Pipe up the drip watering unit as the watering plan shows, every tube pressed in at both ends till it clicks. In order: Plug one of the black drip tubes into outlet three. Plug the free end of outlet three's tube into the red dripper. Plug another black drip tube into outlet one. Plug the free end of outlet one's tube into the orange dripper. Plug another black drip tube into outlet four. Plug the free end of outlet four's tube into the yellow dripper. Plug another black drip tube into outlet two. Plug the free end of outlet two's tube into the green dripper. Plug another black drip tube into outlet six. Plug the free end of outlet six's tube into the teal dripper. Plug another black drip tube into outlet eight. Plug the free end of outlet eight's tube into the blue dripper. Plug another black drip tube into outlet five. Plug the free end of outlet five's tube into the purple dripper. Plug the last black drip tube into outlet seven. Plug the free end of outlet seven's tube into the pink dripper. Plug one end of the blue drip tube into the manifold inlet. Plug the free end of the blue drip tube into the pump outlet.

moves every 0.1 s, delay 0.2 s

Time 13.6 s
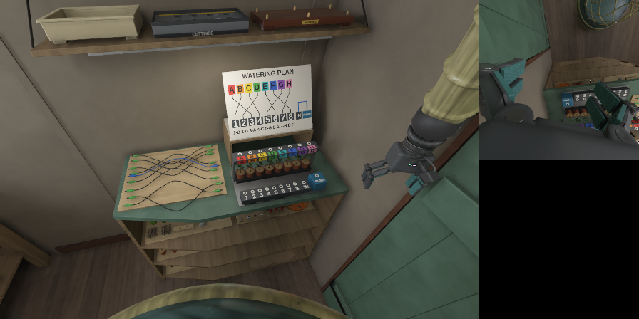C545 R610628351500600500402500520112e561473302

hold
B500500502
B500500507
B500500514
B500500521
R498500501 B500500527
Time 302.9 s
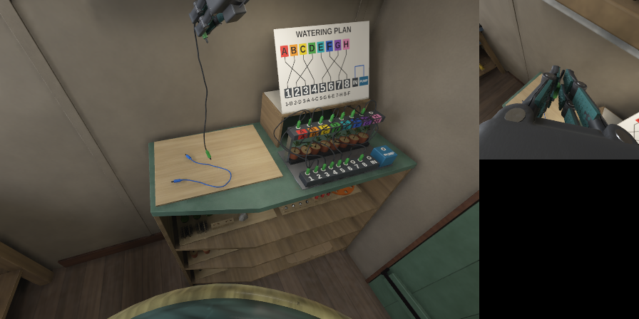C545 R479533400443557560573501569010e597471286

hold
hold
hold
hold
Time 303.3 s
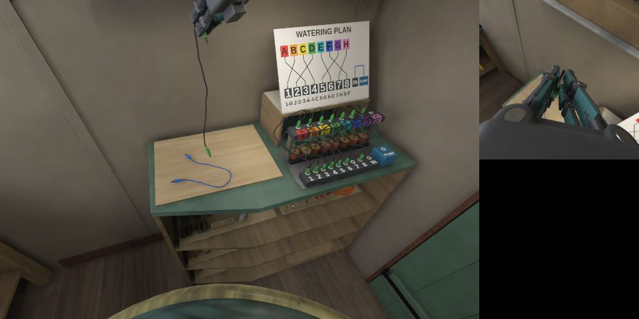C545 R479533400443557560573501569010e597471286

hold
hold
hold
hold
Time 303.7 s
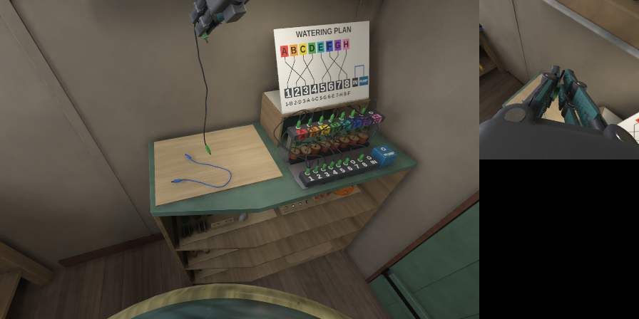C545 R479533400443557560573501569010e597471286

hold
hold
hold
hold
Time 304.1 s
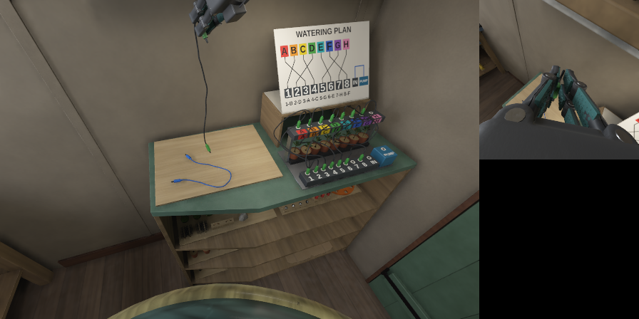C545 R479533400443557560573501569010e597471286

hold
hold
hold
hold
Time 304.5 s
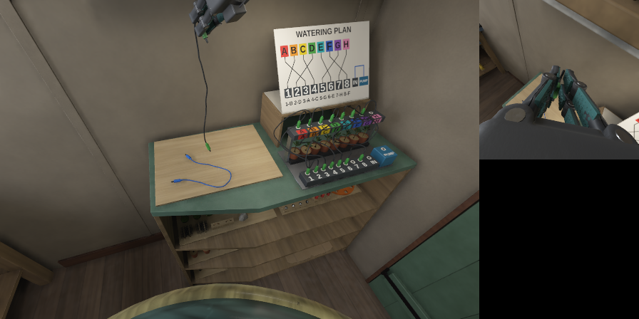C545 R479533400443557560573501569010e597471286

hold
hold
hold
hold
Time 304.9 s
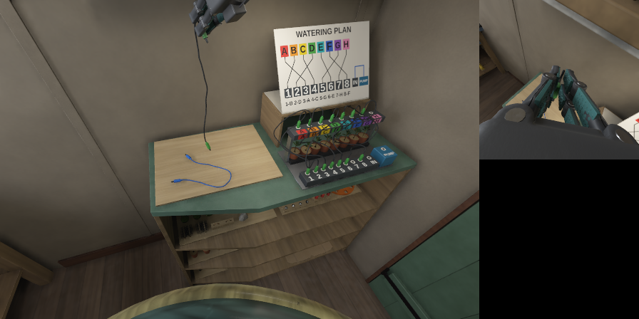C545 R479533400443557560573501569010e597471286

hold
hold
hold
hold
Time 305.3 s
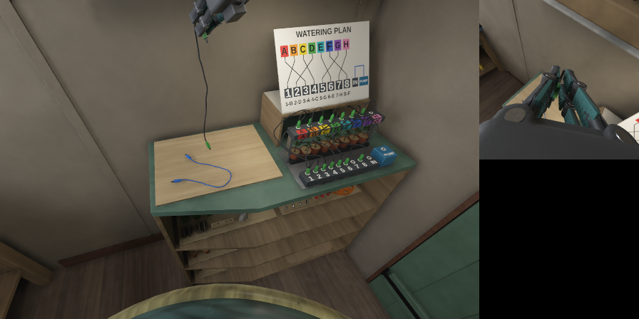C545 R479533400443557560573501569010e597471286

hold
hold
hold
hold
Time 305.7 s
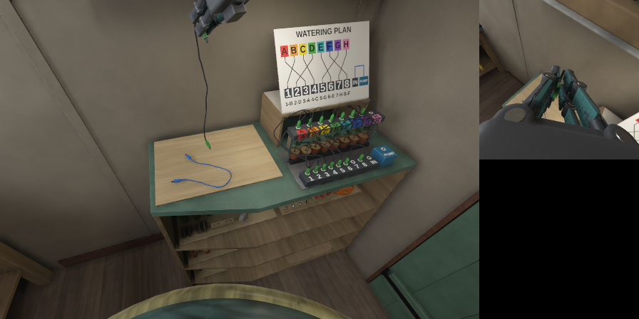C545 R479533400443557560573501569010e597471286

hold
hold
hold
hold
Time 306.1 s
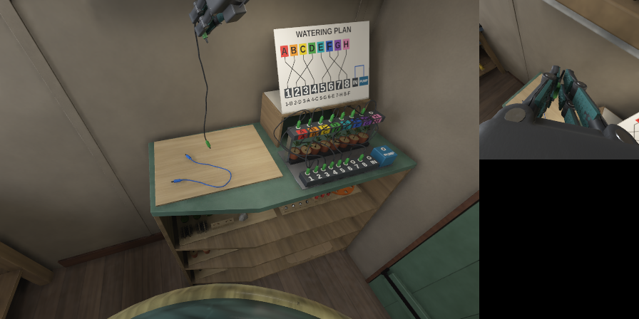C545 R479533400443557560573501569010e597471286

hold
hold
hold
hold
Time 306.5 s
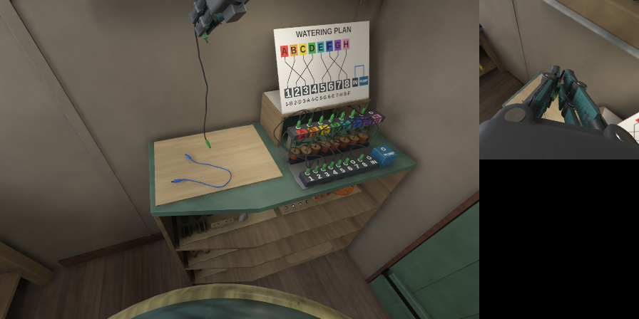C545 R479533400443557560573501569010e597471286

R513506495
R528514491
R541518487e531506485
R547521486e536508483
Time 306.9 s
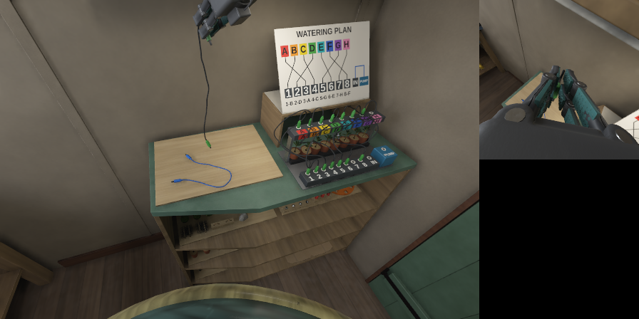C545 R488537397443557560573500568010e602471283

R547523485e539512483
R546523485e540514483
R547523486e541517483
R548523487e542520483
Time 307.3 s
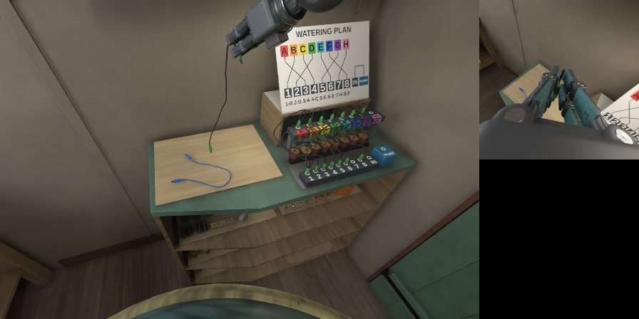C545 R506546391443557560573501569010e618476275

R549523490e544526486
R549524495
R549524499
R549525502500500499500
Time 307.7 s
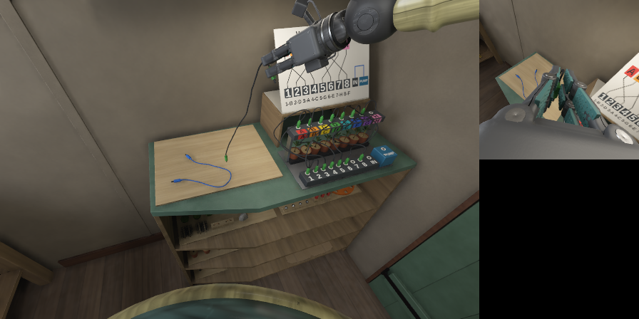C545 R527556387443557560573501569010e637486268

R547526501501501500500
R546529499502503500500e525521483
R543532497504506501500e507499479
R538534495505507502500e485474480
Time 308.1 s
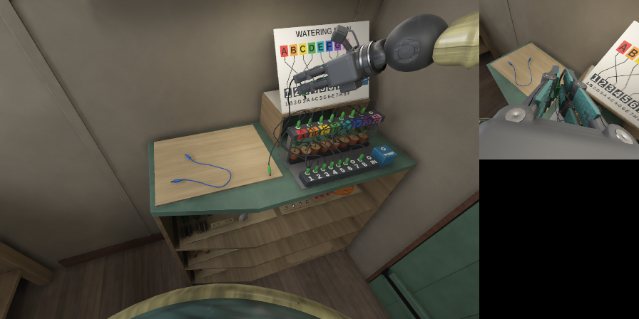C545 R551570386444555563575499567010e653501262

R535535493506507502500e464455486
R535534494506508501500e457454496
R536535494506509502500e459463507
R539536496507511502500e469477516
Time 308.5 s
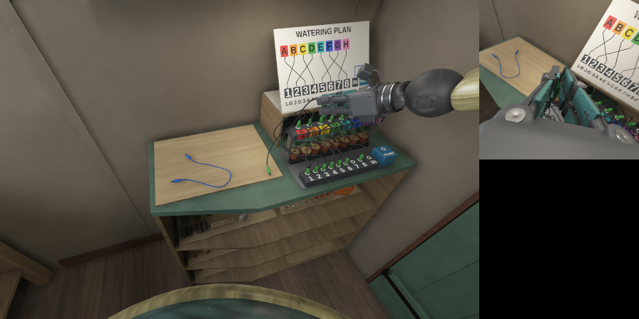C545 R567585384449546573581497558010e645489257

R540539498508511503500e481492525
R538541500509511503500e493507531
R536542504510512503500e504520535
R535542506510513504500
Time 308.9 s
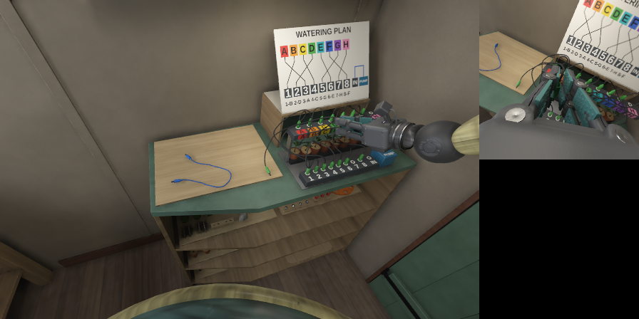C545 R582600383458536584589495546010e638486266

R534542507510513504500
R533542508510513504500
R530539510510512504500
R527536512510511504500
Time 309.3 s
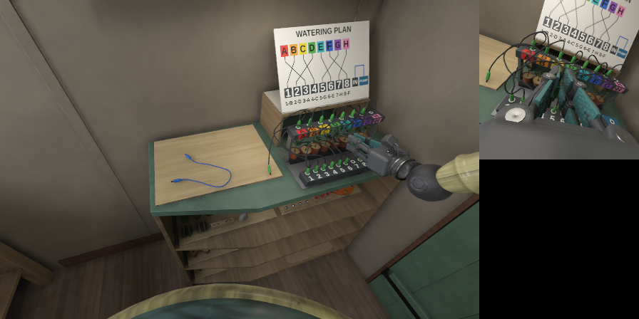C545 R597618385473520594596495528010e646502281

R524531515509511504500
R520527518508510503500
R515522521506508502500
R510517523505506502500
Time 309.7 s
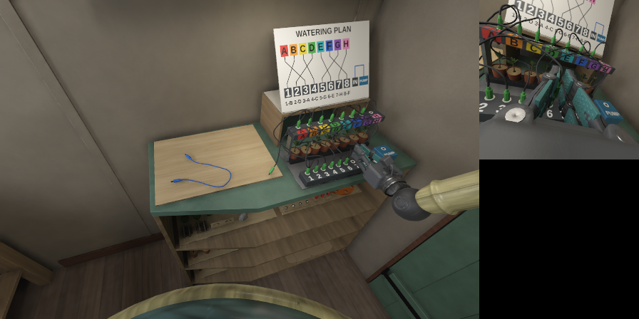C545 R608632392488506599599498512010e653523292

R506511519504505502500
R503506512502503502500
R501502506501502501500
R500501502
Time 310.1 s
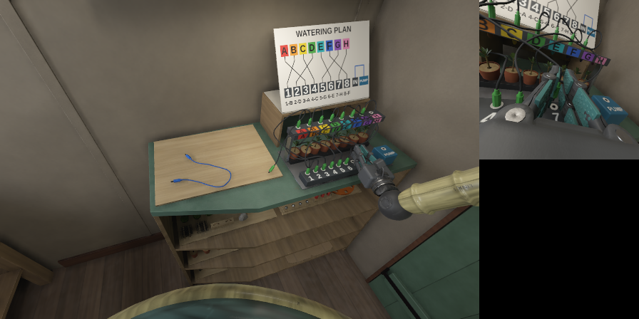C545 R612638400495500600600500505010e653532298

hold
hold
hold
hold
hold
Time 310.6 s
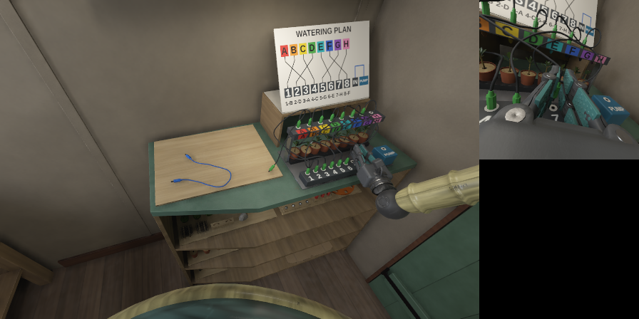C545 R612638400496500600600500504010e653533299

R499499500
hold
R499499500
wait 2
R500503500
R502505500
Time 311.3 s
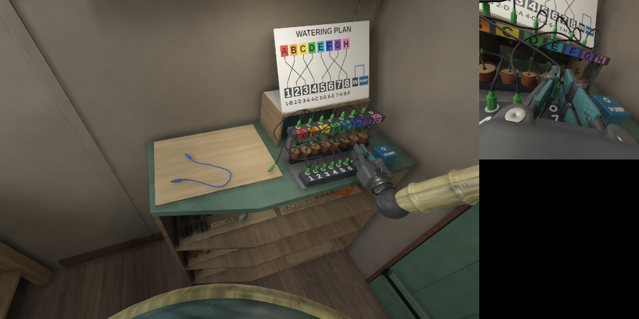C545 R612638400496500600600500504010e653533299

R503506499500501500500
R503506499
R501506499
R500506500
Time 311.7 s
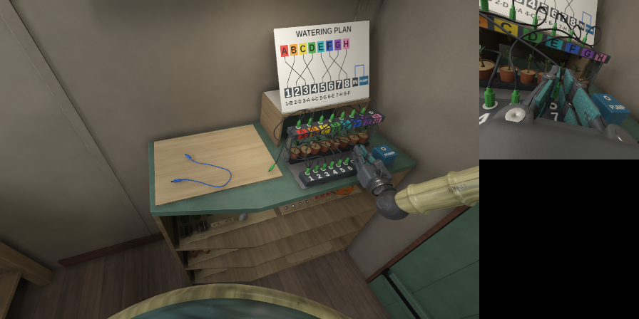C545 R613640400497500600600500503010e654535300

R500506500
R499505500
R499506500
R499507500
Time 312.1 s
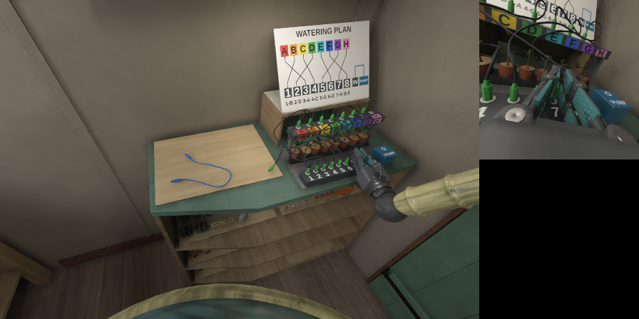C545 R614642400497500600600500503010e654537301

R499508500500500500500
R499509500
R499509501
R499509501
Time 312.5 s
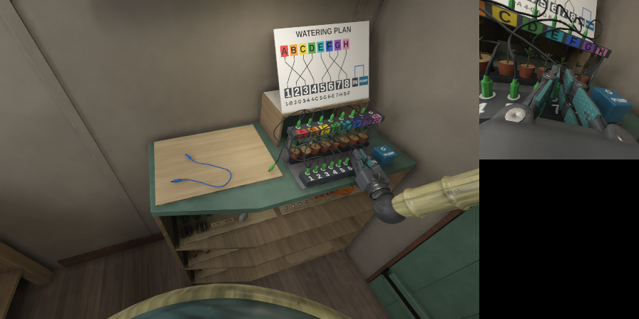C545 R614644400497498600600500503010e654539303

hold
hold
R499502500
R499499499
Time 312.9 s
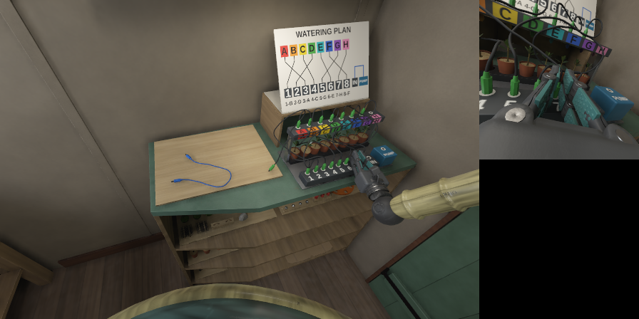C545 R614645400497498600600500503010e654540303

R498498499
hold
hold
R498499499500500500511
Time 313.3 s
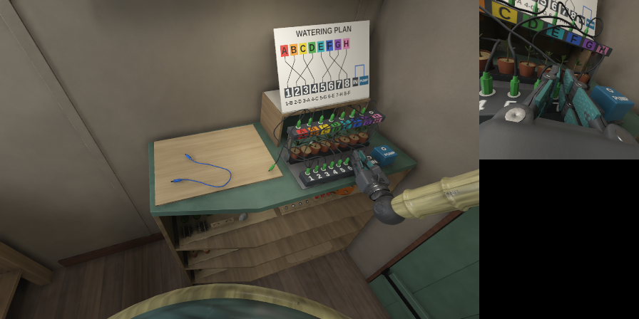C545 R613645400497500600600500503010e654539302

hold
hold
hold
hold
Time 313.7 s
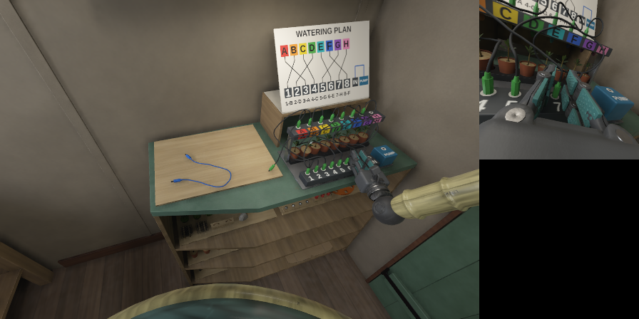C545 R613645400497499600600500503022e654539302

hold
hold
hold
R498497485496497499500
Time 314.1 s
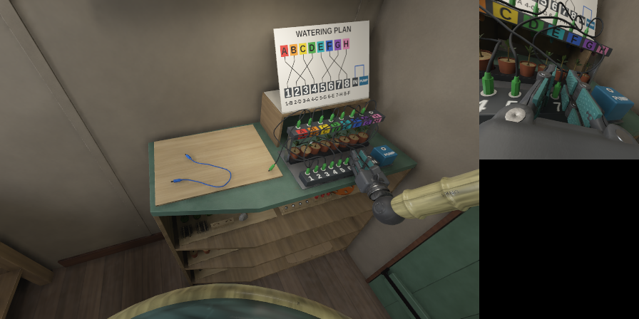C545 R613645400497500600600500503022e654539302

R496494470493494498500e503474481
R492491466490491497500
R488491472487489496500
R487491479486488496500
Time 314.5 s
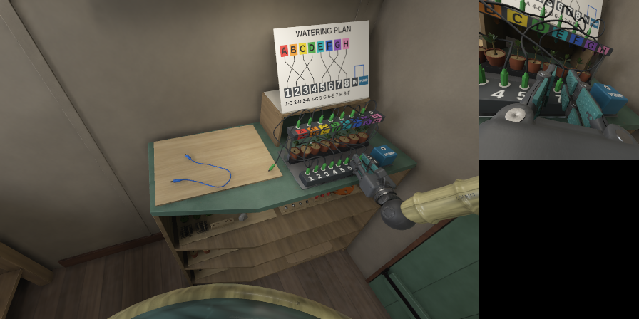C545 R611643390489509599599498511022e654530295

R487492483485488496500
R486492485485488496500
R485492486485488496500
R484493488485488496500
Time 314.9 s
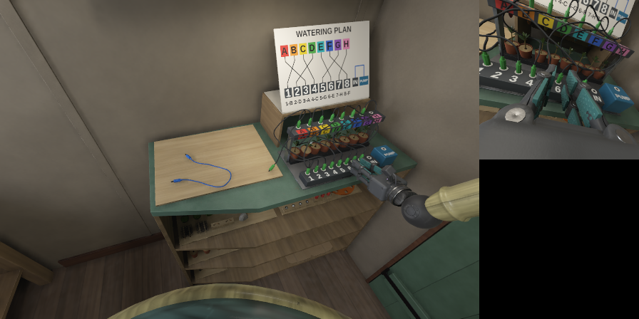C545 R605638381472533590595497531022e649512288

R484493490485488495500
R484494492485487495500
R483495492485487496500e494484487
R484495493486488496500e499489487
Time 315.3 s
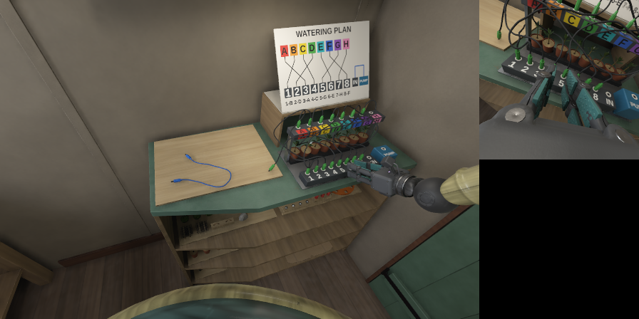C545 R599636377461551577589499546022e644500282

R484495495487489496500e490486496
R482495496487489495500e468477512
R479495496486489493500e448468523
R476495494487490490500e438466526
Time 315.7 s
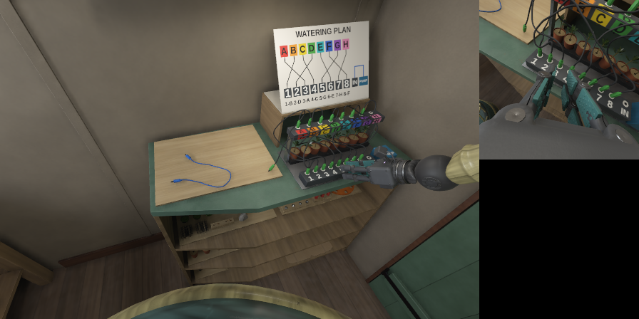C545 R590634374452569555578505562022e637493281

R475496493489492488500e434468524
R476497493492494485500e434472520
R477498494495496482500e435475515
R476499495496497482500e434478513
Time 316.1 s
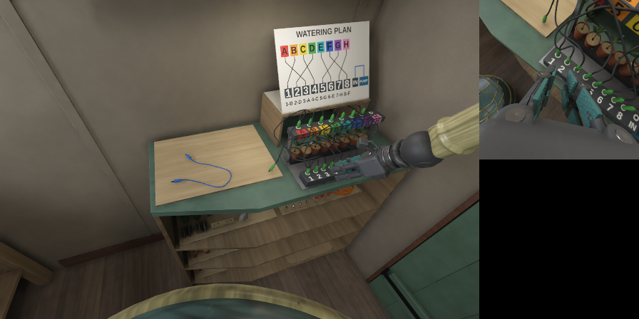C545 R581633371463584539572499570022e611480291

R476500495497498482504e431482512
R472500495499501483500e450488506
R469500495501504486511
R476501495503506493500
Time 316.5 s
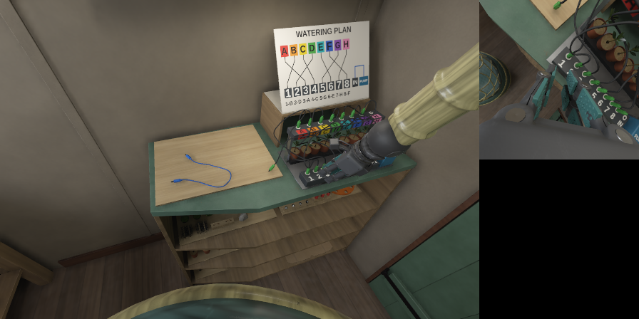C545 R570633369486592536569483570029e586472295

R485501497504507499500e563518494
R491500499505507503500e562522495
R490499500505507504508e550522498
R485499500507509505500e550527500
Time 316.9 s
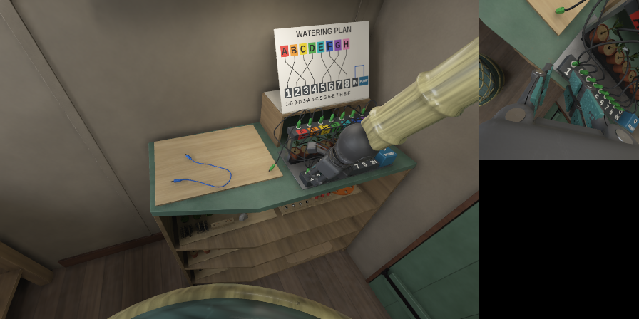C545 R562633368492590542575477563033e602478293

R484500500509512507506
R486501500509513509500
R487500501510513510506
R484500500510513510500
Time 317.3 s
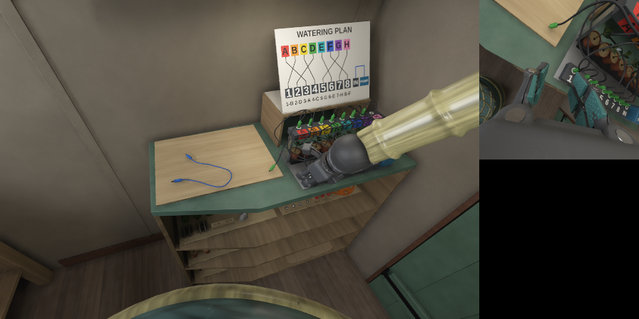C545 R557633368492584553586479546047e625492294

R483500500510513510505
R483501501510513509500
R485502502510513509503
R485503503511513509500
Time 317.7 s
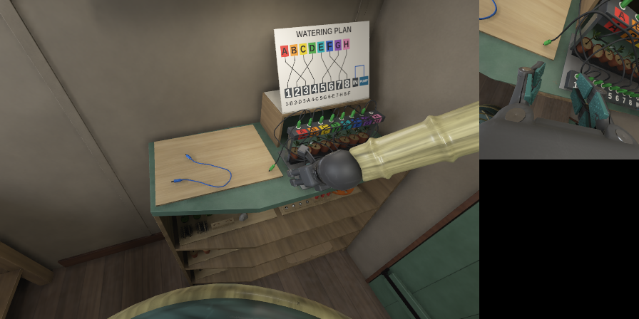C545 R549633368494573568597487523062e639511300

R486504504511513509500
R486506506510513509500
R487507507510513509500
R488508509510513509500
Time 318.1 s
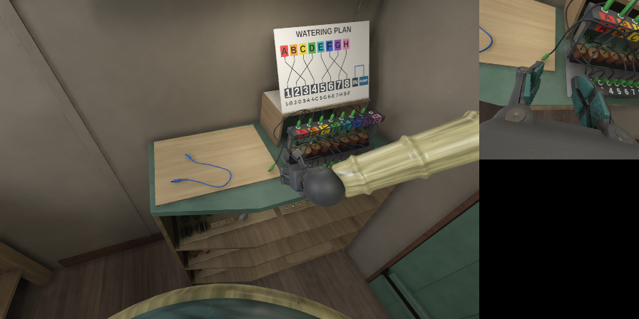C545 R543634371499561579600499501063e640526310

R488508510510513509503
R488509510510514509500
R489509510510513509500
R489509510510513508500
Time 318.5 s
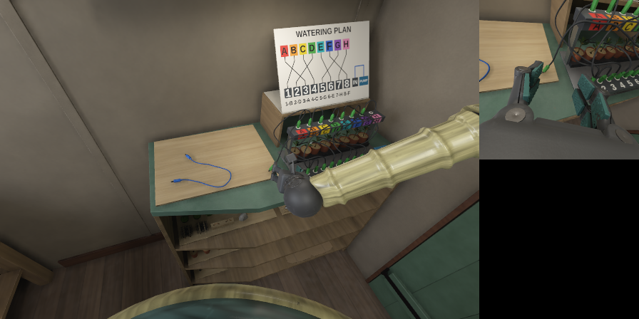C545 R539637375508551586598513484066e634540323

R489509510510513508500
R489509510510513508500
R490508510509513508500e477529521
R491507508508511507500
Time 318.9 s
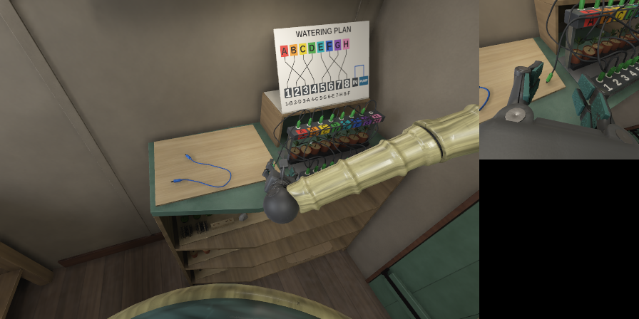C545 R534641380521539590589531466066e626555333

R492506506507509506500
R494504505505506504500
R497503503503504502500
R499501501502502501500
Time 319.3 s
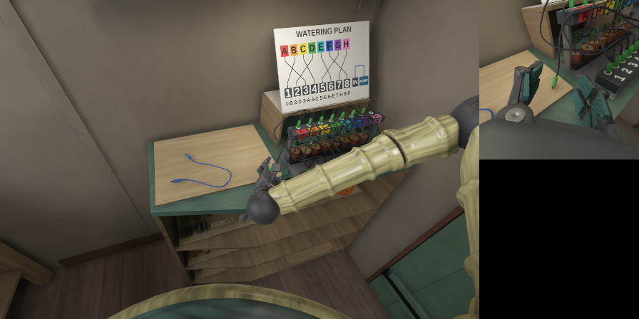C545 R531643383529533590581541459066e619564339

R499500500
R499500500
hold
hold
hold
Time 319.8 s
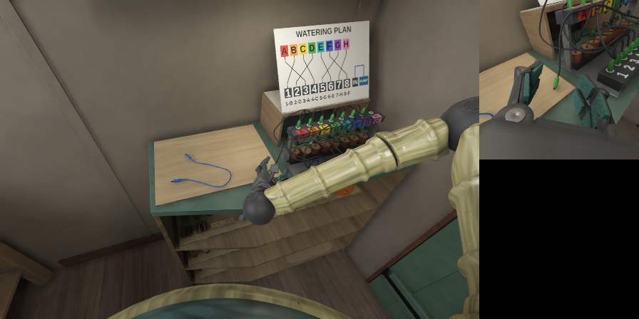C545 R531643383530532590581542458066e618565340

R500506505501501498489
R499512510502501497485
R499511510502501498500
R499506506501501498500
R500503502
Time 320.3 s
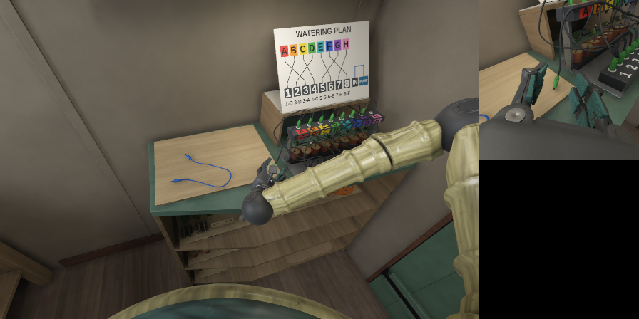C545 R531646386532529590581541458051e615568341

hold
hold
hold
R502503507503501499480
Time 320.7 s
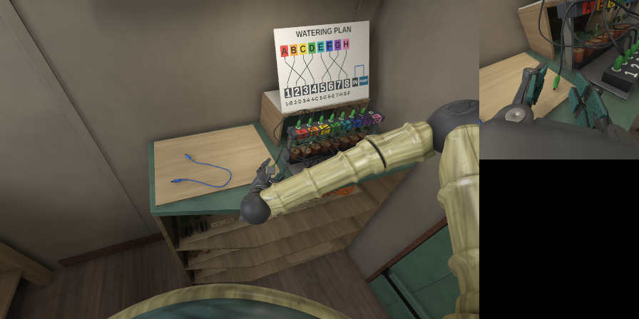C545 R531648387533528590582540458051e614568342

R504506514505501498474
R505507515504501498500
R505505513e498499501
R503502509
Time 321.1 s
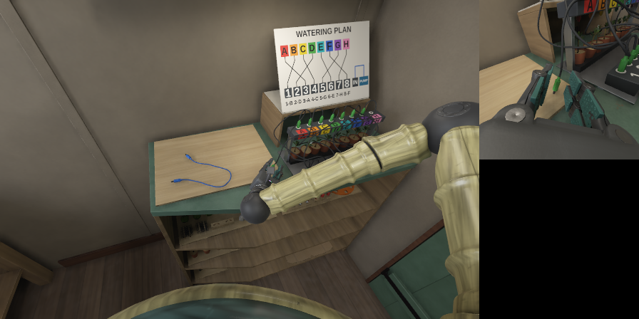C545 R533650391535523591582540459025e613570343

R502500505
R501500502
hold
R500500500
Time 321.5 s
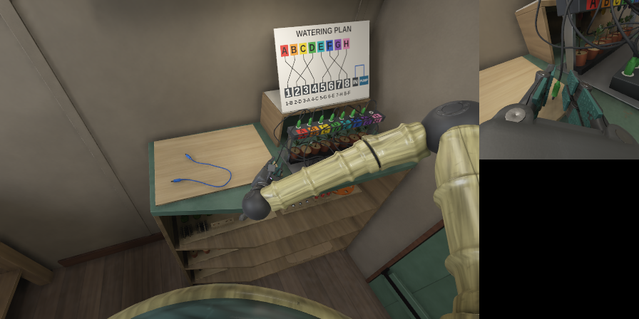C545 R534650394535523591582540459025e613569343

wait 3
R500500502501501498500
R500500503502502497476
hold
hold
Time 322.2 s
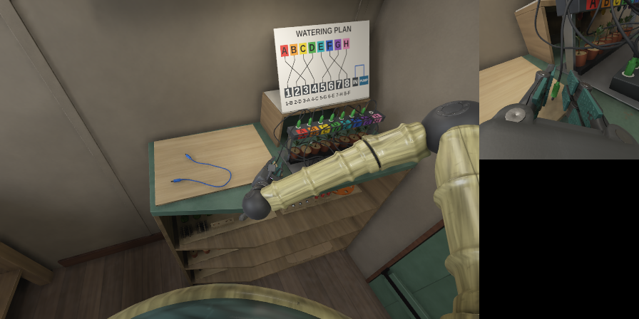C545 R534650395536521591582539458022e612570344

hold
hold
hold
R501485493501500499500
